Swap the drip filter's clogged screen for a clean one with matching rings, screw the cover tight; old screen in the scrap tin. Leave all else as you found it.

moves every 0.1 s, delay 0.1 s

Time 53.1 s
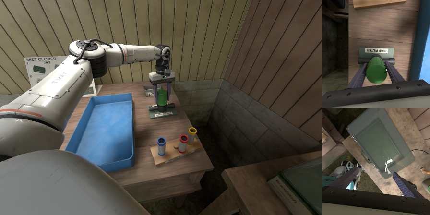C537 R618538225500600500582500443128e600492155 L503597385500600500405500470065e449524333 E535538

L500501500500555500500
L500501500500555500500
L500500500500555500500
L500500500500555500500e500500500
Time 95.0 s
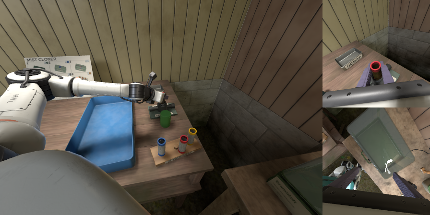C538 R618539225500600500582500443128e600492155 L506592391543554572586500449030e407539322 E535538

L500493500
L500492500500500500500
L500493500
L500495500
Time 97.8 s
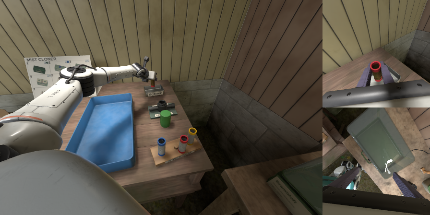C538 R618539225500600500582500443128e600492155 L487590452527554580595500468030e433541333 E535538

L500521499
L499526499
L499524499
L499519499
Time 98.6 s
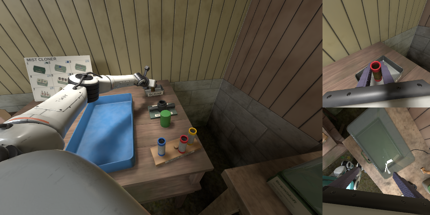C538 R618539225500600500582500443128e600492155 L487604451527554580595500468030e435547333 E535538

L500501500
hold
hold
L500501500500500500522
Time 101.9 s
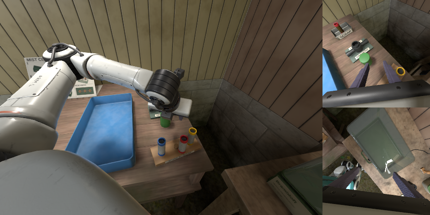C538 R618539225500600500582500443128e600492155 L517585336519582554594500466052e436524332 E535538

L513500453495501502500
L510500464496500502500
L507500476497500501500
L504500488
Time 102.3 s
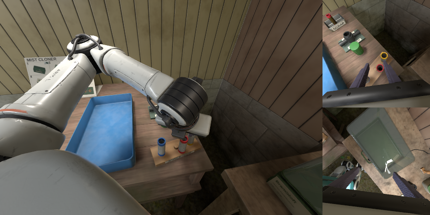C537 R618539225500600500582500443128e600492155 L522585316517586548594501466052e453520332 E535538

hold
L500500500
hold
L500502501
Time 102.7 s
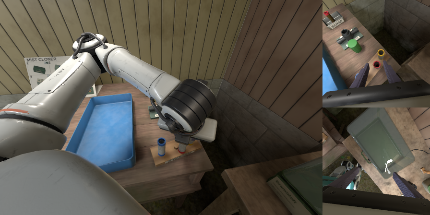C538 R618539225500600500582500443128e600492155 L523584313517587547594500466052e456519331 E535538

L501512502
L503524505
L504533508
L504535510
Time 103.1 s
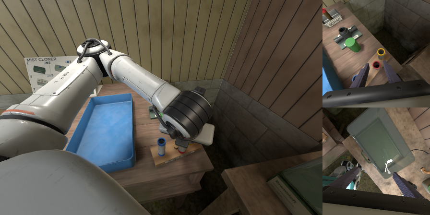C538 R618539225500600500582500443128e600492155 L524592314517587547594500466052e457523332 E535538

L503528510
L503518507
L502509503
hold
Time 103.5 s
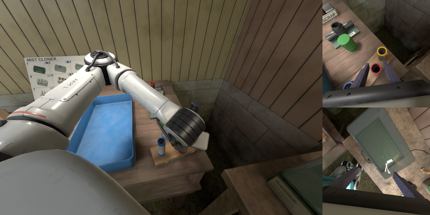C538 R618539225500600500582500443128e600492155 L525602318517587547594500466052e457530333 E535538

hold
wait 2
L499500500500500500473
hold
L500500500
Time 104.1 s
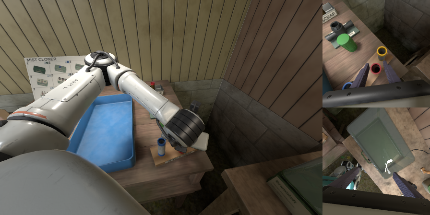C538 R618539225500600500582500443128e600492155 L525603318517587547594500466052e457530333 E535538

hold
hold
hold
L500498500
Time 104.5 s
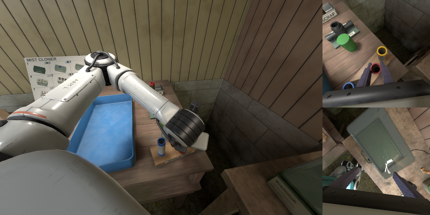C538 R618539225500600500582500443128e600492155 L525603318517587547594500466031e457530333 E535538

L500491500
L500482500
L500469500e493480498
L500458501e493474495
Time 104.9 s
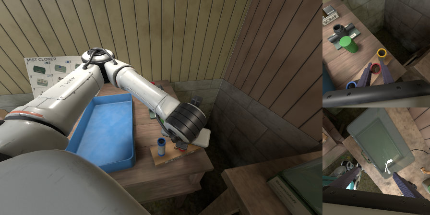C538 R618539225500600500582500443128e600492155 L525597318517587547594500465031e456528333 E535538

L500450501
L499450505
L494463521500502500500
L489478537500503500500
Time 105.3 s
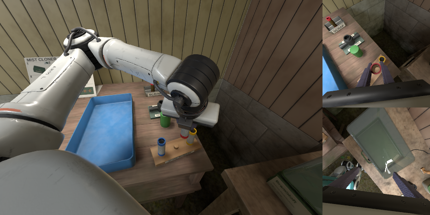C537 R618539225500600500582500443128e600492155 L525576320518587547594500465031e452517331 E535538

L486491548500503500500
L485498551500503500500
L485500552501504500500
L485500552501504500500
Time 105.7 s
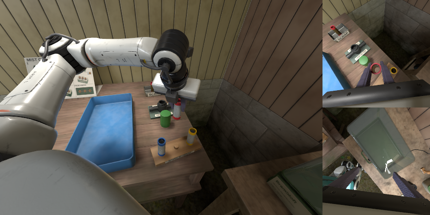C538 R618539225500600500582500443128e600492155 L519572341520587545592500460031e435521331 E535538

L485502552501504500500
L485503552501504500500e480508495
L485506551501503500500e484508496
L485507550501503500500e488508497
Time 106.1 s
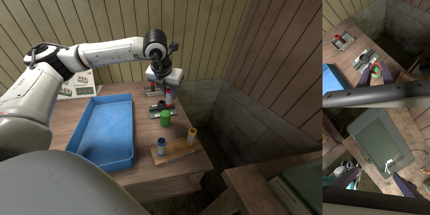C538 R618539225500600500582500443128e600492155 L512573364522587544589500455031e424526329 E535538

L486509548501504500500
L487509545501503500500
L490508535501502500500
L494505523501502500500
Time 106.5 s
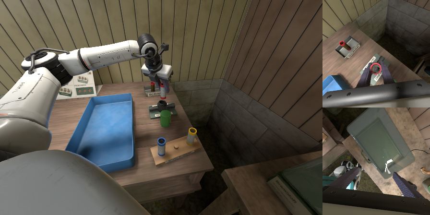C538 R618539225500600500582500443128e600492155 L505577384524587543587500450031e420530328 E535538

L498502511
L500500503500500500500
hold
hold
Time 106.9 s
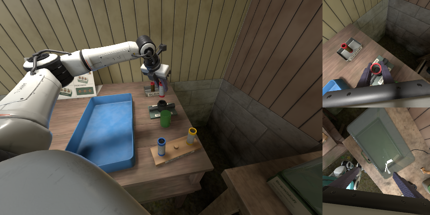C538 R618539225500600500582500443128e600492155 L504578389525587543586500449031e420531328 E535538

hold
L500509499
L501519499
L500523500
L500521500
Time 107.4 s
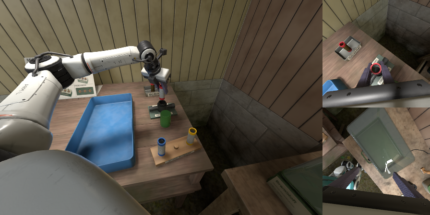C538 R618539225500600500582500443128e600492155 L505584389525587543586500449031e420532328 E535538

L500518500
L500515500
L500515500
L500516499
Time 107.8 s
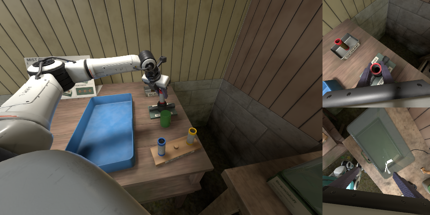C537 R618539225500600500582500443128e600492155 L505591389525587543586500449031e420535328 E535538

L500516499
L499515499
L499510499
hold
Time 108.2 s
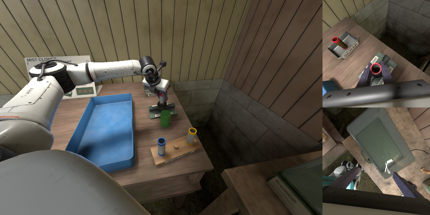C537 R618539225500600500582500443128e600492155 L505595389525586544586500449031e419536329 E535538

L499505499
L499501499
L499500499
hold
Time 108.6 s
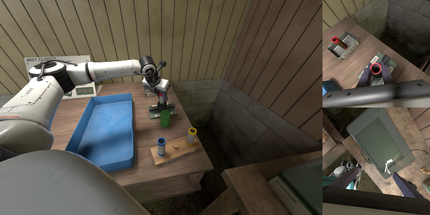C538 R618539225500600500582500443128e600492155 L505595389525586543586500449031e419536328 E535538

hold
L499500499499500500540
L499500499499500500540
L500500499500500501540
L500500499500500501540
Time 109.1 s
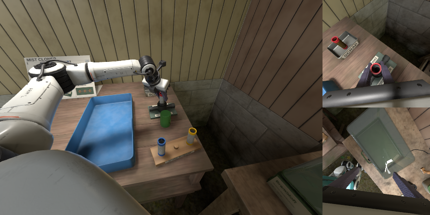C538 R618539225500600500582500443128e600492155 L505595389526586543586500449031e419536328 E535538

L500500499500500500537
hold
hold
hold
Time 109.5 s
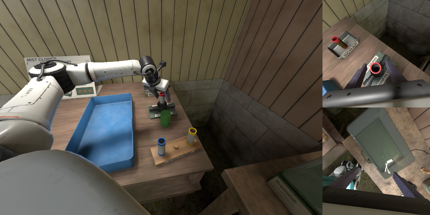C538 R618539225500600500582500443128e600492155 L505595389525587543586500449071e419536328 E535538

L500493500
L499482499e499492499
L498470496499498499500e500487499
L498462493497494498500
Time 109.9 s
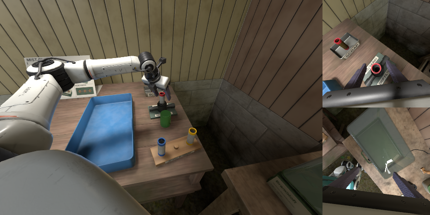C538 R618539225500600500582500443128e600492155 L504590388525587543586500450074e419535328 E535538

L499466490493486495500
L500483486488476492500
L501498485485468490500
L502504485485465490500
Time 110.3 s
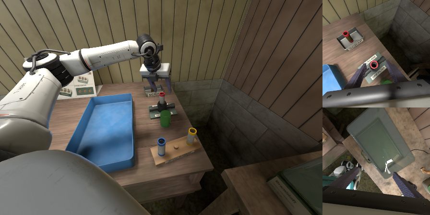C537 R618539225500600500582500443128e600492155 L504579383522590538596486476074e420530328 E535538

L502507484485465491500
L501507485486464492500
L502507485487464493500e508496502
L502507485487464493500
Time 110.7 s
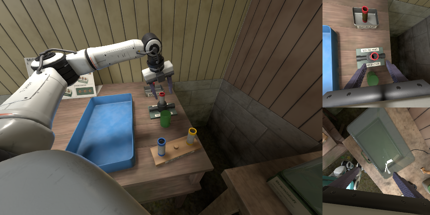C538 R618539225500600500582500443128e600492155 L505581376517594529591474533074e424530330 E535538

L502507485488463494500
L502507484488463495500
L502506484489463497500
L502506485489462498500
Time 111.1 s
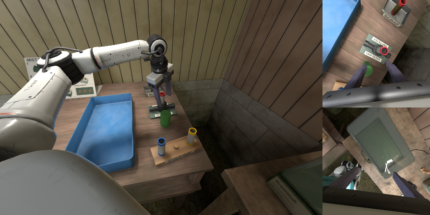C538 R618539225500600500582500443128e600492155 L506584369511598519555478580074e428529331 E535538

L502507485490462498500
L502507485491462499500
L501506484491462500500e510497502
L502506485492462501500e508496501
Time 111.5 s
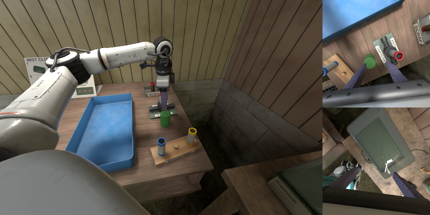C538 R618539225500600500582500443128e600492155 L507587363505600508501491600074e432530332 E535538

L502505487494466502500
L501504490495474502500
L501502493497484501500
L500501497
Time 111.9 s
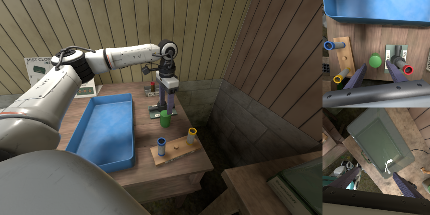C538 R618539225500600500582500443128e600492155 L507589357500600501457499590074e436529332 E535538

L500500500500499500500
hold
L500500500
L500505500
L500514500
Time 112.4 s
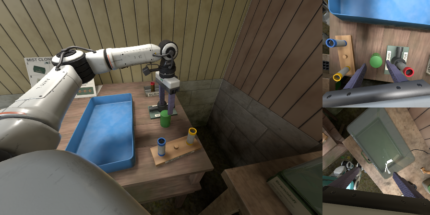C538 R618539225500600500582500443128e600492155 L507589357500600500454500589074e436529332 E535538

L499526500
L499537500
L500539500
L500534500
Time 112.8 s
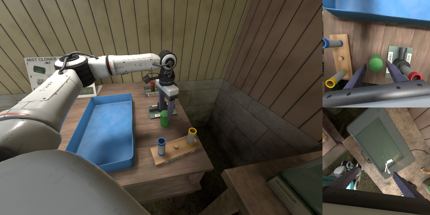C538 R618539225500600500582500443128e600492155 L507600357500600500454500589074e436533333 E535538

L500526500
L500519500
L500511500
L500504500
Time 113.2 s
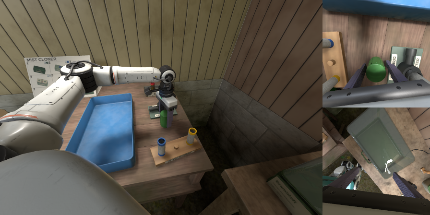C538 R618539225500600500582500443128e600492155 L507612357500600500454500589074e436538333 E535538

hold
hold
L500500500500500500460
L500500500500500500460
L500500500500500500460
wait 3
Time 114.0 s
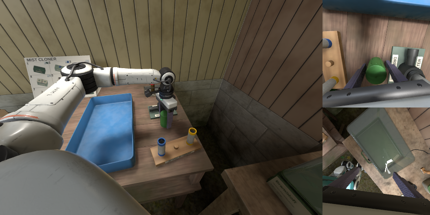C538 R618539225500600500582500443128e600492155 L507613357500600501454500589074e436539333 E535538

hold
L500500500500500500460
L500500500500500500490
L500500500500500500490
L500497500500495500490
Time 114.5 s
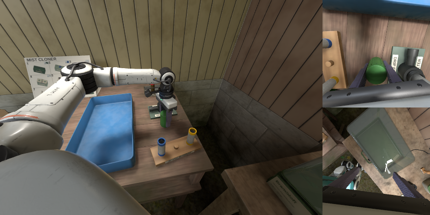C538 R618539225500600500582500443128e600492155 L507613357500600500454500589054e436539333 E535538

L500491501500487500500
L500482501500477500500
L500473502500466500500e499487499
L500468502500458500500e501484499
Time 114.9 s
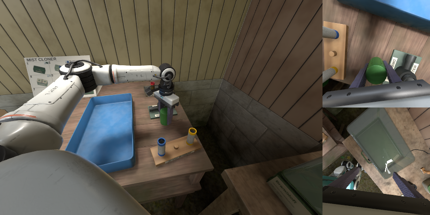C538 R618539225500600500582500443128e600492155 L507609357500600501438500578054e435537333 E535538

L500466502499454500500e502485499
L500465502499452500500e503486499
L500464502500451500500e502483498
L499465503500451500500
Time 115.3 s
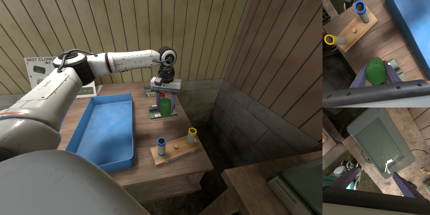C538 R618539225500600500582500443128e600492155 L507593358500600500401500512054e436531333 E535538

L499466504500452500500
L499469507500452500500
L499474511500452500500
L498479516499452500500
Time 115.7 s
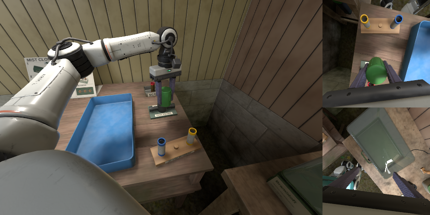C538 R618539225500600500582500443128e600492155 L506578361501600501419501442054e437524332 E535538

L496484521499452500500
L496489526500452501500
L495493531501451501500
L496496533501453500500
